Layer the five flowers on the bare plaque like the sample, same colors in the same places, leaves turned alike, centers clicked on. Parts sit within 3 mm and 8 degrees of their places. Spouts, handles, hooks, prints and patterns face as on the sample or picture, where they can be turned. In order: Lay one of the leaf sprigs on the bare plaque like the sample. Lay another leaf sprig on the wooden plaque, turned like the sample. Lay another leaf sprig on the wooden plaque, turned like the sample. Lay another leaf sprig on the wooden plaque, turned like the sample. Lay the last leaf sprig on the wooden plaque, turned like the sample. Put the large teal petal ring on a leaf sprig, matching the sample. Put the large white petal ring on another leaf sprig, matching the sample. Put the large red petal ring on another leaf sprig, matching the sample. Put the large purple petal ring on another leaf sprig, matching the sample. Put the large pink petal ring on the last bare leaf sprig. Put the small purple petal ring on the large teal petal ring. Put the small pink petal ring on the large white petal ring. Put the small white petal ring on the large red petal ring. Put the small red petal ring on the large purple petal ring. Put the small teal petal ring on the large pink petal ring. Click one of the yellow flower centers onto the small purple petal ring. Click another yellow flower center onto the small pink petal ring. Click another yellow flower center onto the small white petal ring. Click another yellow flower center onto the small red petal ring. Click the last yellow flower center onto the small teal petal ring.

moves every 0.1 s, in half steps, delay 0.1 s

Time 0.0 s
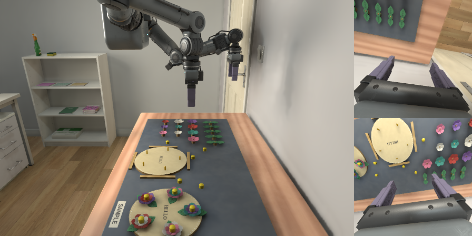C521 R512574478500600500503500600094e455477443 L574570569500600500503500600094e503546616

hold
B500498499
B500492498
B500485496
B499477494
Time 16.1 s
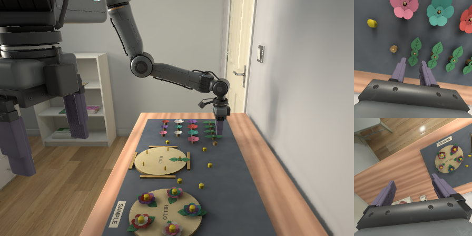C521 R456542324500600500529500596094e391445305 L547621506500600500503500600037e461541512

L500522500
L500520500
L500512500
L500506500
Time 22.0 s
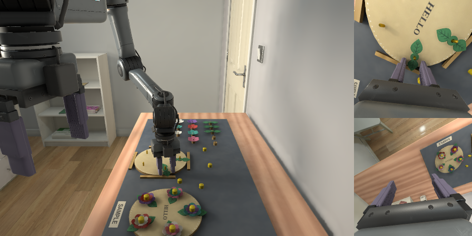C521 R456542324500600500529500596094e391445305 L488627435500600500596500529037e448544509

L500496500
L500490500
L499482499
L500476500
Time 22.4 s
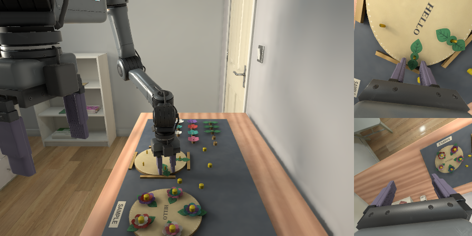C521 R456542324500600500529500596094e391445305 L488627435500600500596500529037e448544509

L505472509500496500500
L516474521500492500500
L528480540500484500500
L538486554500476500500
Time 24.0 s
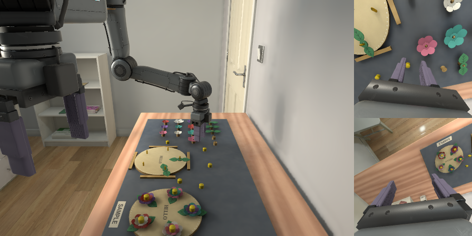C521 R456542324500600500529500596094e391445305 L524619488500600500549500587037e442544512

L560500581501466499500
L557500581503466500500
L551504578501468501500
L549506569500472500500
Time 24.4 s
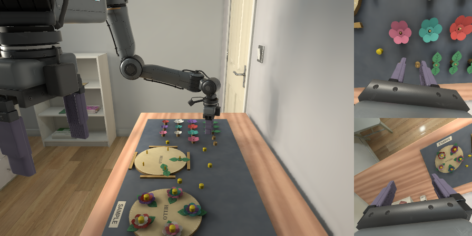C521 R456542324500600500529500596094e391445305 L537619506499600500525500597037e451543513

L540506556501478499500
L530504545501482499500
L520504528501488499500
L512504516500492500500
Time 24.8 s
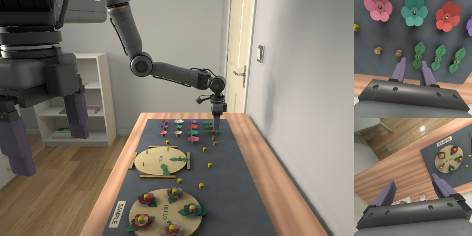C521 R456542324500600500529500596094e391445305 L546620519499600500507500600037e461541516

L505502506
hold
hold
L500500500
hold
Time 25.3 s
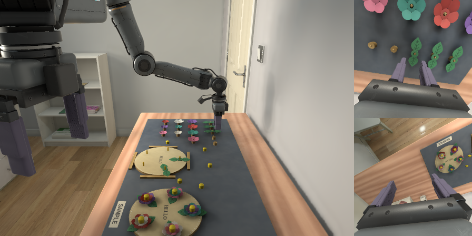C521 R456542324500600500529500596094e391445305 L548621521499600500503500600037e463540516

L499506501
L499514501
L500522500
L501524499
L500518500
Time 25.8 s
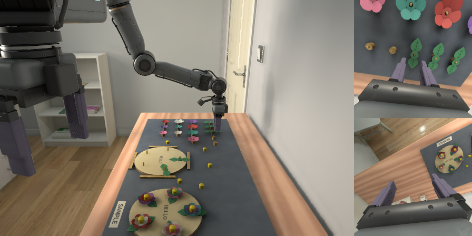C521 R456542324500600500529500596094e391445305 L547624521499600500503500600037e463540517

L500512500
L500508500
hold
hold
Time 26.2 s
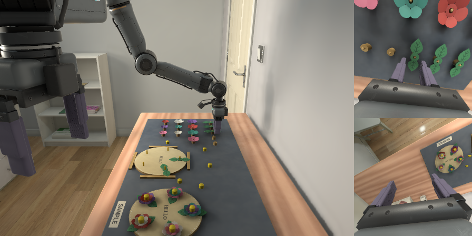C521 R456542324500600500529500596094e391445305 L548627521499600500503500600037e465539517

L500500500500500500489
hold
hold
hold
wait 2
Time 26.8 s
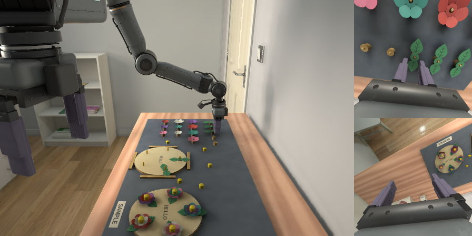C521 R456542324500600500529500596094e391445305 L548627521499600500503500600028e465539517

L500498500
L500496500
L500492500
L500484500
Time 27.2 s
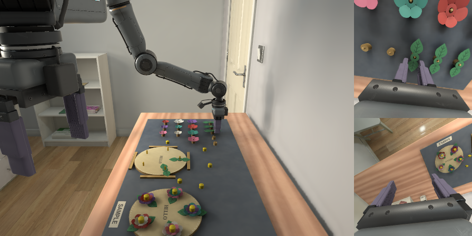C521 R456542324500600500529500596094e391445305 L548626521499600500503500600028e464539517

L499478499
L492476494500498500500
L482478484500496500500
L463484468500492500500
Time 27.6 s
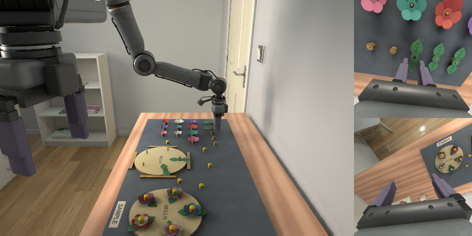C521 R456542324500600500529500596094e391445305 L547622521500600500503500600027e462540516

L448490455500488500500
L435496443500486500500
L428498436500484500500
L425500433500482500500
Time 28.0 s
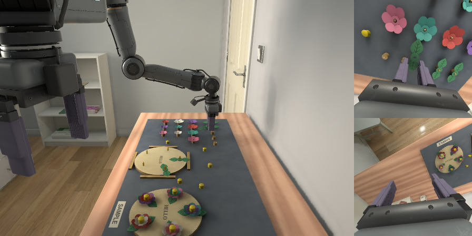C521 R456542324500600500529500596094e391445305 L537619511500600500495500600027e449543511

L425502433500482500500
L425502433500484500500
L425500433500484500500
L425500433500482500500
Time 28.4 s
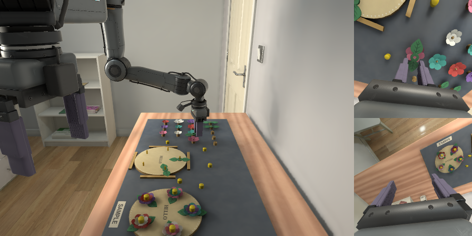C521 R456542324500600500529500596094e391445305 L520619496500600500481500598027e433544510

L427500434500482500500
L425500435499484501500
L425500435499484501500
L425502433500482500500
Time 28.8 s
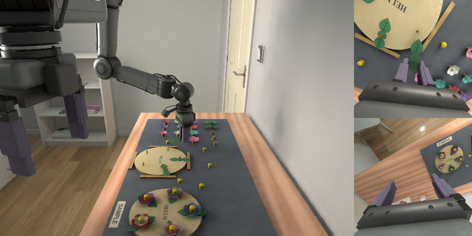C521 R456542324500600500529500596094e391445305 L504619481500600500468500595027e421543513

L425502433500482500500
L425502433500484500500
L427502434500484500500
L431504439500484500500
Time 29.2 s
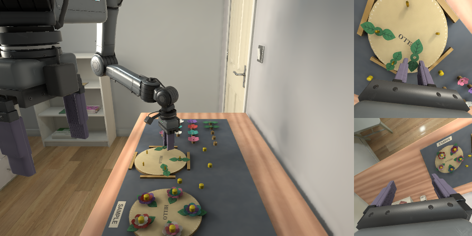C521 R456542324500600500529500596094e391445305 L489619468500600500457500590027e418541519

L439508445499486501500e512502511
L450510454499488501500e511502503
L461508466500492500500e507502496
L473506476500494500500e503502492
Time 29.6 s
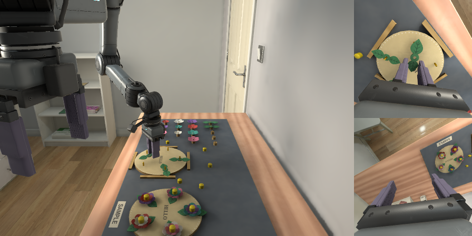C521 R456542324500600500529500596094e391445305 L474621454500600500446500584027e421541522

L484504485e500500494
L493502493e500500497
Le499500499
hold
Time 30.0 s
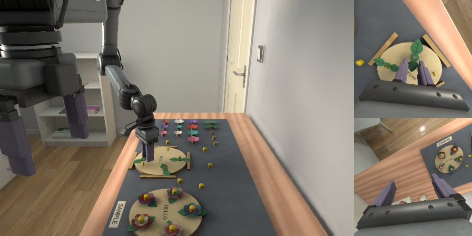C521 R456542324500600500529500596094e391445305 L469622450500600500444500583027e421542521

hold
L499504501500498500500
L499508501500496500500
L499512499
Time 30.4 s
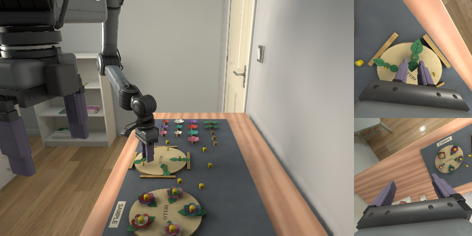C521 R456542324500600500529500596094e391445305 L469623450500600500443500582027e421542521

L500514497
L500516500
L500516503
L500512500
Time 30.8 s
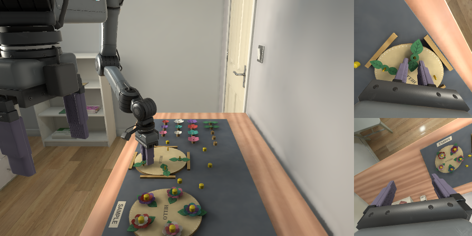C521 R456542324500600500529500596094e391445305 L469626450500600500443500582027e420542519

L500508500500500500510
hold
hold
hold
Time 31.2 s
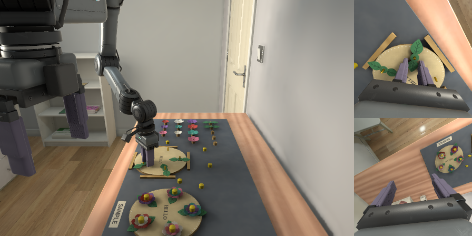C521 R456542324500600500529500596094e391445305 L469627450500600500442500582027e420542518

hold
hold
hold
L500494500
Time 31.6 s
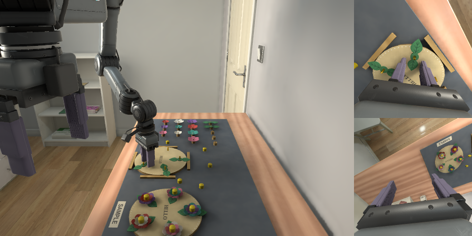C521 R456542324500600500529500596094e391445305 L469627450500600500442500582037e420542518

L500490500
L500482500
L501476501
L510474508500502500500
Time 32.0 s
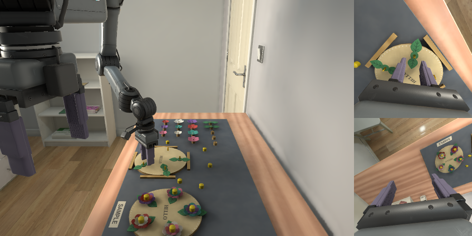C521 R456542324500600500529500596094e391445305 L469624450500600500443500582037e420542519

L519474518500504500500
L535480539500508500500
L551486556500512500500
L566494570500514500500
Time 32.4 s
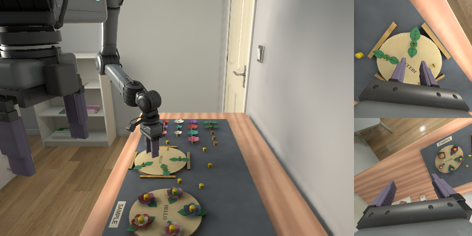C521 R456542324500600500529500596094e391445305 L475619456500600500446500584037e420541522

L574498576500516500500
L575500580500518500500
L574500581500518500500
L574500581500516500500
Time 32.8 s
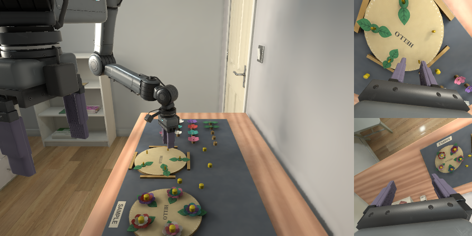C521 R456542324500600500529500596094e391445305 L491619473500600500458500591037e415541519

L577500582501516499500
L577500582501518499500
L578500580500518500500
L577500579500516500500
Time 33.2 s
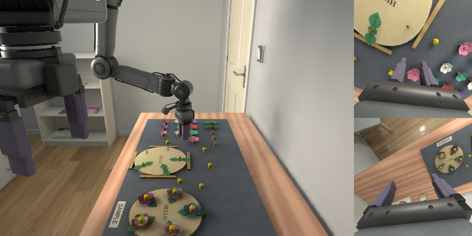C521 R456542324500600500529500596094e391445305 L507619492500600500470500595037e420542512

L577498582501516499500
L575498583501518499500
L577500582500518500500
L577500582500516500500
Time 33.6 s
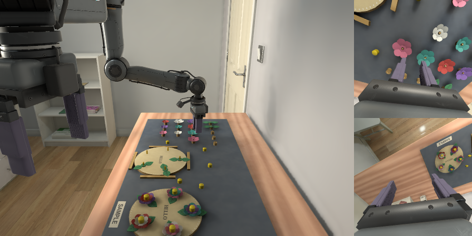C521 R456542324500600500529500596094e391445305 L522619507500600500482500598037e434544509

L575500580501516499500
L569504576501516499500
L565506568500514500500
L553506555500512500500
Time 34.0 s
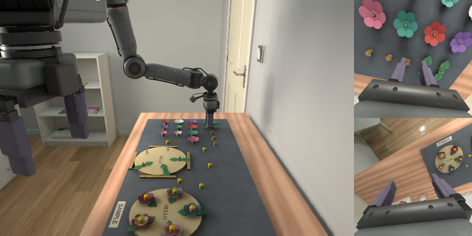C521 R456542324500600500529500596094e391445305 L540620527500600500496500600037e452543514

L540504544501510499500
L524504529
L516502518500504500500
L508502506
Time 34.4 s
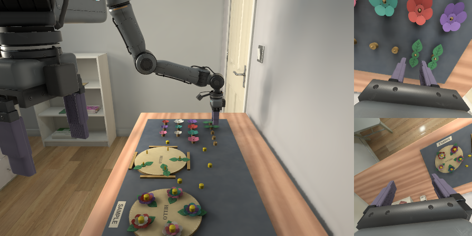C521 R456542324500600500529500596094e391445305 L547620535500600500502500600037e463539520

hold
hold
L499508499
L499516499
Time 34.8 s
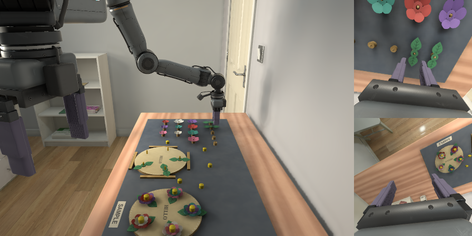C521 R456542324500600500529500596094e391445305 L548621536500600500503500600037e465539521

L500520500500502500500
L500522500e509494513
L500520500
L500514503
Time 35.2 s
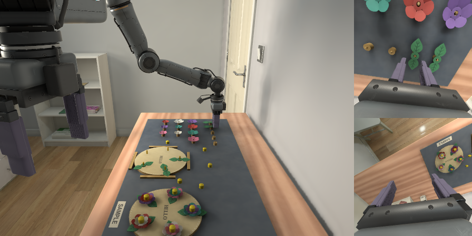C521 R456542324500600500529500596094e391445305 L548625536500600500504500600037e466538522

hold
hold
L500500500500500500489
hold
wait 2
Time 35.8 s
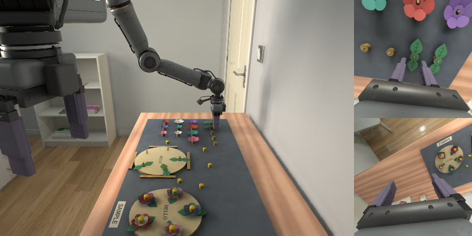C521 R456542324500600500529500596094e391445305 L548627536500600500504500600037e467537523

hold
hold
hold
L500496500
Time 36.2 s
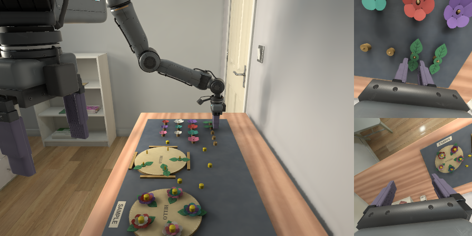C521 R456542324500600500529500596094e391445305 L548627536500600500504500600028e467537523

L500492500
L499484499
L497478497
L490476492500502500500
